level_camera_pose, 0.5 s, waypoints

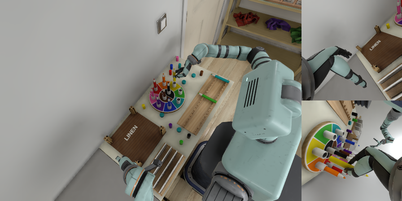R 49 803 599, -85 52 10, -12 -1 -99, 6, tips 14 25 105, 14 49 106, 5 38 52. L -160 678 76, 0 100 0, 80 0 -60, 81, tips 13 10 103, 18 -89 104, 3 -90 105. Base. Camera 1684, -11 87 47, 99 12 0
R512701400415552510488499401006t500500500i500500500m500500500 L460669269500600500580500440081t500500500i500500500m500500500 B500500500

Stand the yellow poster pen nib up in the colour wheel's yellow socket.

R512704400413549510489500401000t501514496i502484494
